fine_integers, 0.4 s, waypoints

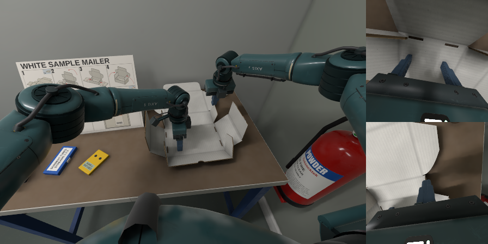R 624 -263 883, 24 -1 -97, -5 -100 0, 0. L 498 -77 815, 0 0 -100, 100 -8 0, 74. Base. Head -11 45. Camera 108 -15 1306, 70 -14 -70, -20 -98 0
62405,-26315,88344,31175,-724,3756,0,49766,-7739,81494,23122,21243,-23,7411,0,0,0,-1996,7801

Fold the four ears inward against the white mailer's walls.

56000,-25933,88785,31210,-713,3405,0,49661,-7710,80506,23154,21219,-12,7419,-21,18,-2,-1999,7800
